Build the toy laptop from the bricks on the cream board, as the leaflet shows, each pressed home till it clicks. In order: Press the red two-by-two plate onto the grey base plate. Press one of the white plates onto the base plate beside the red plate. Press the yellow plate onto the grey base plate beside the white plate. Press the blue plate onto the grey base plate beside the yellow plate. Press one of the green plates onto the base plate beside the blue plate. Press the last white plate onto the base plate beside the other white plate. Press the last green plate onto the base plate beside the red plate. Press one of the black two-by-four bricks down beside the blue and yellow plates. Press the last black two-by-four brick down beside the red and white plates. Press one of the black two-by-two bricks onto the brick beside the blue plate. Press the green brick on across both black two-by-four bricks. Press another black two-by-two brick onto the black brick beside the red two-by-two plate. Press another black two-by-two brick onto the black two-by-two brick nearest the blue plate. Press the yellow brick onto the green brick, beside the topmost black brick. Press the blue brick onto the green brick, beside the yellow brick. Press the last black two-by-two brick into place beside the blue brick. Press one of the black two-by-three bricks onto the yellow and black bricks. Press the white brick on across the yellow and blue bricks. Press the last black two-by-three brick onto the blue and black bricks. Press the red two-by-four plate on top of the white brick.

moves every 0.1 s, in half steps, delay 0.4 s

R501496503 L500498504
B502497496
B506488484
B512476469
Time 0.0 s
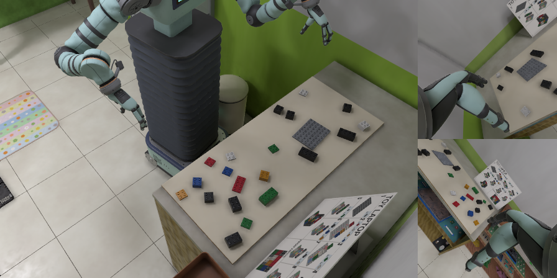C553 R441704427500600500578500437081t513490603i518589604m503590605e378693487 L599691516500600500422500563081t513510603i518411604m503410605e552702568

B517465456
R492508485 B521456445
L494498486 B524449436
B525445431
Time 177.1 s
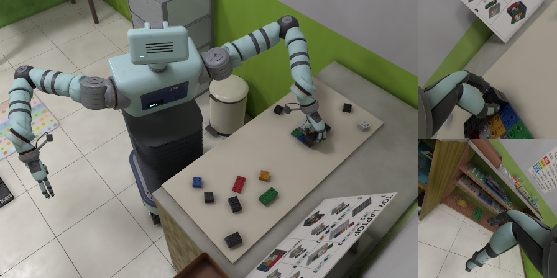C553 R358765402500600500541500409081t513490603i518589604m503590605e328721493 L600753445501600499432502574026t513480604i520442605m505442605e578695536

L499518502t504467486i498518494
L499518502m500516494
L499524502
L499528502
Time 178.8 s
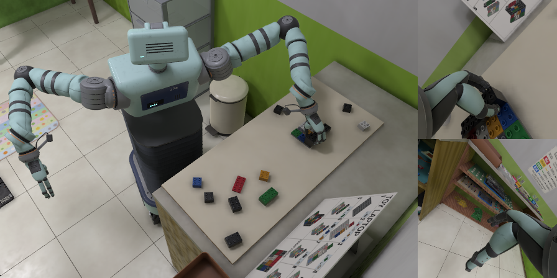C553 R358765402500600500541500409081t513490603i518589604m503590605e328721493 L599754445502600499432502573030t513482604i520439605m505440605e578695536

L497476501t500505500i500495500m500496500
L492458494t500504500
L476454472
L459460449
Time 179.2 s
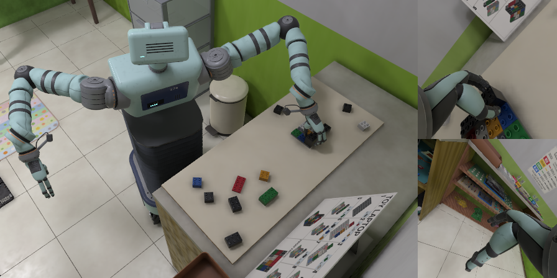C553 R358765402500600500541500409081t513490603i518589604m503590605e328721493 L599755445501600499432502574038t512486604i520436605m505435605e578695536

L446478431500502500500
L441494424
L437504422e517498407
L437510422499502502500e510494404
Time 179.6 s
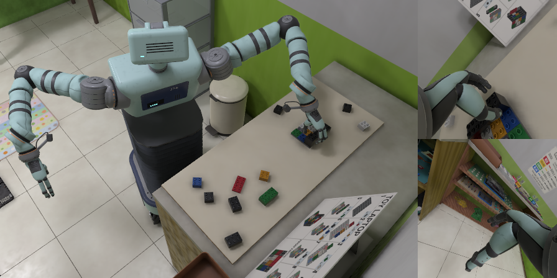C553 R358765402500600500541500409081t513490603i518589604m503590605e328721493 L598749444501600499432502573046t512490604i520432605m505432605e578694534

L437508422e505500401
L438508424e497500399
L438510424500500500500e491502401
L439510423500502500500
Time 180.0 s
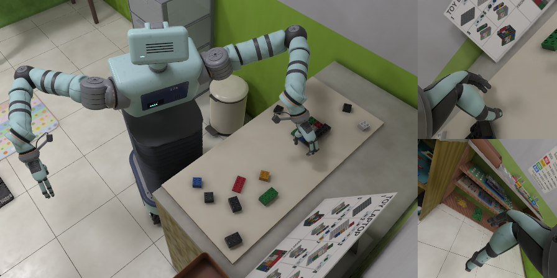C553 R358765402500600500541500409081t513490603i518589604m503590605e328721493 L585746426501600500433501574047t512490604i520431605m505431605e583694517

L438510424
L441508428
L449508437
L459508449499502502500
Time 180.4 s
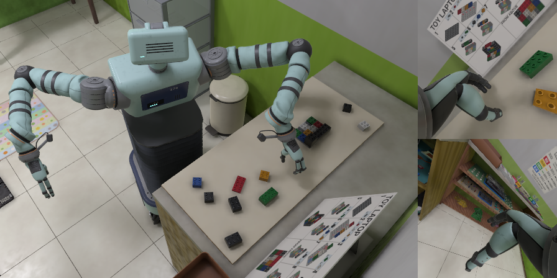C553 R358765402500600500541500409081t513490603i518589604m503590605e328721493 L571748408501600500433501574047t512490604i520431605m505431605e582693496

L471510464
L481510476
L490504488
L498500499
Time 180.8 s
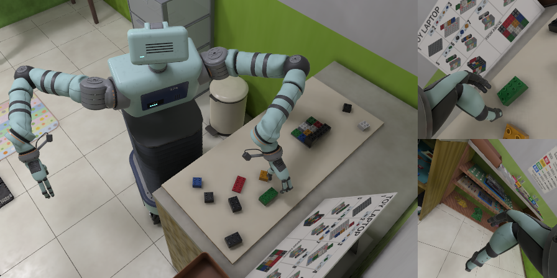C553 R358765402500600500541500409081t513490603i518589604m503590605e328721493 L559751392501600501434500575047t512490604i520431605m505431605e577695476

hold
hold
hold
hold
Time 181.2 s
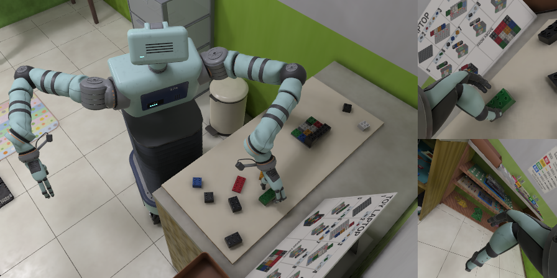C553 R358765402500600500541500409081t513490603i518589604m503590605e328721493 L554753386500600501434499575047t512490604i520431605m505431605e574696469

hold
L503496504
hold
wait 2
L497504505t500498500
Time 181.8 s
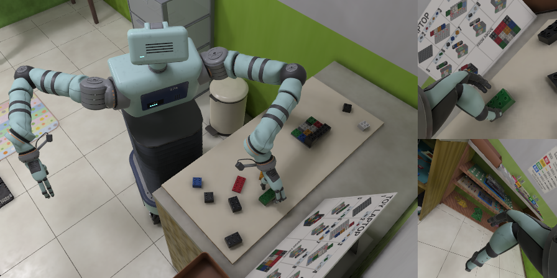C553 R358765402500600500541500409081t513490603i518589604m503590605e328721493 L554754386500600500434500575047t512490604i520431605m505431605e574697469

L495510509500502500500t501492500i500504500m500503500
L498512508t500497500i500502500m500502500
L500514504500500500500t500495500i500503500m500502500
L501514503t500501500i500501500m500501500
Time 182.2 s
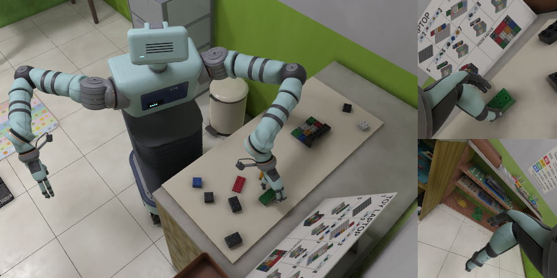C553 R358765402500600500541500409081t513490603i518589604m503590605e328721493 L554754386500600500434500575047t512490604i520431605m505431605e574697469

L501514503t500499500i500502500m500502500
L501512503t500498500m500501500
L501508503t501490498i500505499m500505499
Lt500498500i500501500m500501500
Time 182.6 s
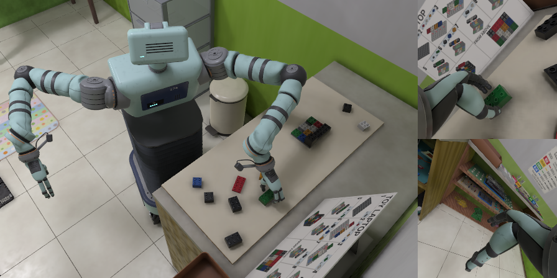C553 R358765402500600500541500409081t513490603i518589604m503590605e328721493 L553757387500600500435500576039t513485604i520434605m505433605e574698470

Lt500502500m500501500
Lm500501501
Lt500502501m500504501
Lt500501500
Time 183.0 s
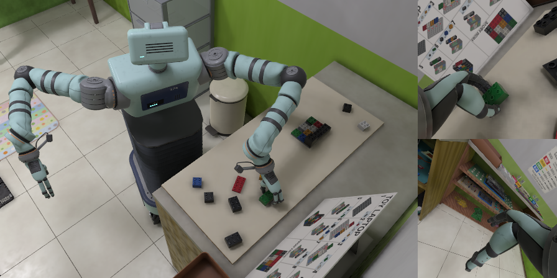C553 R358765402500600500541500409081t513490603i518589604m503590605e328721493 L553760387500600500435500576031t513481604i520437605m505436604e575699469

Lt500501500m500505500
Lm500506500
Lm500506500
Lm500503500
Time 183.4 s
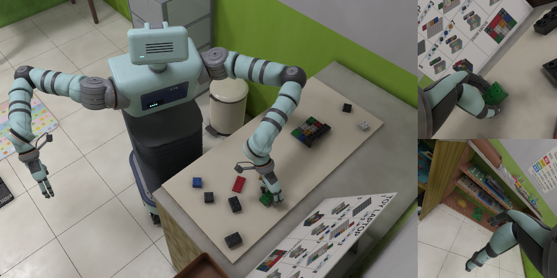C553 R358765402500600500541500409081t513490603i518589604m503590605e328721493 L553760387500600500435500576034t513484604i520436605m505439605e575699469

Lt500490499i500504500m500503498
Lt501480496i499509499m500506497
Lt502474493i499512498m500510495
Lt501478494m500513495
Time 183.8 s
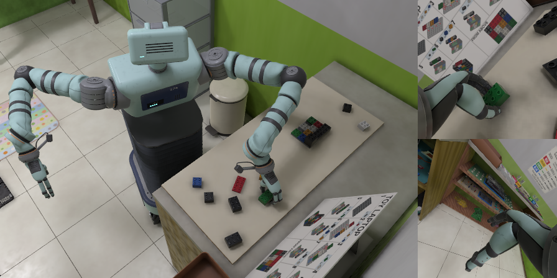C553 R358765402500600500541500409081t513490603i518589604m503590605e328721493 L553760387500600500435500576033t513486604i520436605m505444606e575699469

Lt501478494i499510498m499516494
Lm499516494
Lt501477493
hold
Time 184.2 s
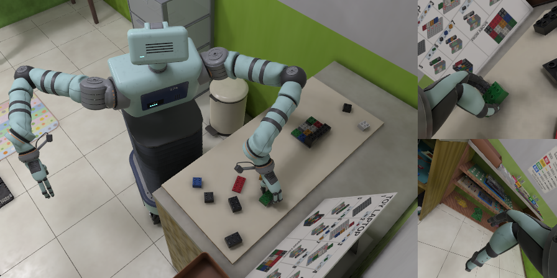C553 R358765402500600500541500409081t513490603i518589604m503590605e328721493 L553760387500600500435500576027t514480604i520441605m505442606e575699469

L501494503
L503482504
L506470510
L521462529
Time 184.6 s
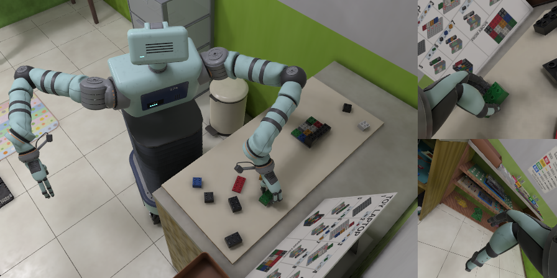C553 R358765402500600500541500409081t513490603i518589604m503590605e328721493 L553760387500600500435500576026t513481604i519442605m505443605e575699469

L538460547500502500500
L552466564
L561474573500502500500
L564480577
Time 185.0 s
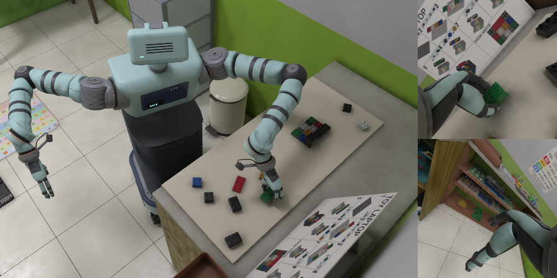C553 R358765402500600500541500409081t513490603i518589604m503590605e328721493 L555756389500600500435500576026t513481604i519442605m505443605e575698470

L565484577502502501500
L565484577503504499500
L564484577
L564484577500502500500t500476493i500508498m500514495
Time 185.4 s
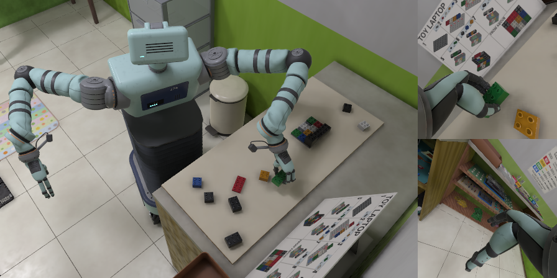C553 R358765402500600500541500409081t513490603i518589604m503590605e328721493 L566750402500600500436500577026t513481604i519442605m505444605e581695486

L564484577
L564484577
L564482577500502500500
L563484578
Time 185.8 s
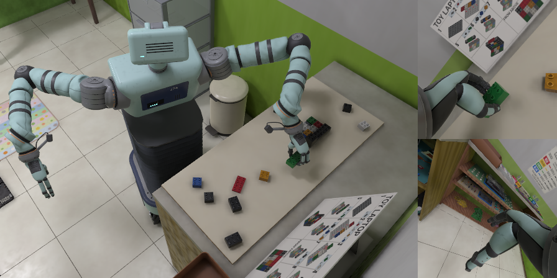C553 R358765402500600500541500409081t513490603i518589604m503590605e328721493 L580747419500600500438500578026t513481604i519442605m505444606e584694508

L562486576503502499500
L559494572503502499500e480508555
L553506566500502500500
L539520550500502500500
